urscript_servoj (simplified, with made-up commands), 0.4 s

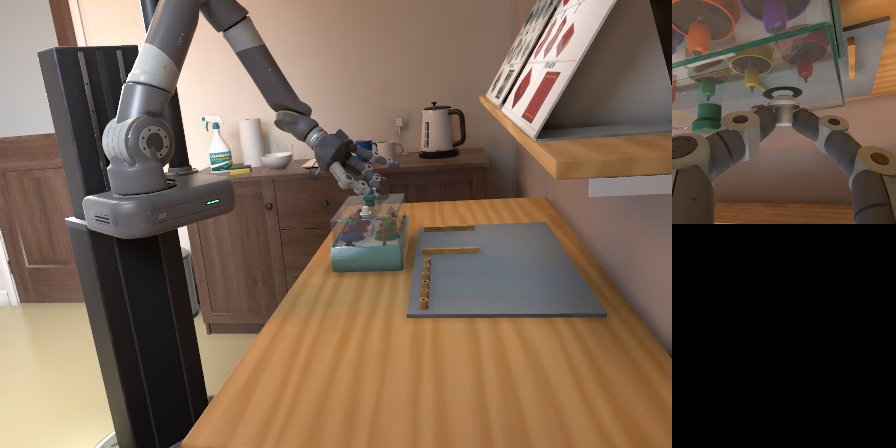R joints -93 24 -13 129 -95 44 47, 317 459 150, 71 20 -67, -18 98 10, 11, tips 0 -19 176, 30 115 165, 0 16 178, -30 115 165. Torso joints 703. Base. Camera 1184 -564 422, -67 69 -26, 73 68 -9
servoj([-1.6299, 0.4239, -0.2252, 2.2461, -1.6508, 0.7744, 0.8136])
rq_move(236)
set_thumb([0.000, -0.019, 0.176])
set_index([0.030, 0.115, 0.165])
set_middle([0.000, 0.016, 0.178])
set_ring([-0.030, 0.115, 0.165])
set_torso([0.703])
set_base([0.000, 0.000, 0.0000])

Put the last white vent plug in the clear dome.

servoj([-1.6189, 0.4300, -0.2193, 2.2391, -1.6266, 0.7606, 0.7937])
rq_move(255)
set_thumb([0.000, -0.016, 0.175])
set_index([0.030, 0.120, 0.161])
set_middle([0.000, 0.013, 0.178])
set_ring([-0.030, 0.120, 0.161])
set_base([0.000, 0.000, -0.0001])
